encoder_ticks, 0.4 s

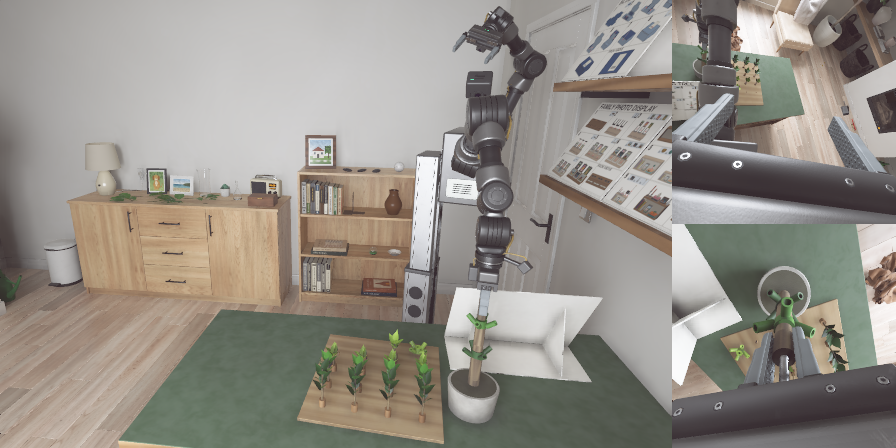R joints -18 122 -62 95 -6 26 -85, 199 -749 1110, 0 0 -100, 11 -99 0, 21. L joints 154 -6 -38 77 -58 44 159, 29 -176 1772, -32 -74 -59, -93 13 35, 110. Torso joints 932. Base. Camera 248 -1785 1627, -39 87 -29, 91 41 1
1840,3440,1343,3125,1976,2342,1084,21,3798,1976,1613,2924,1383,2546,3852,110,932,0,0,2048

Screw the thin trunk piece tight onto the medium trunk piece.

1966,3404,1354,3122,1819,2328,1660,0,3799,1977,1613,2923,1383,2547,3852,110,931,0,0,2048
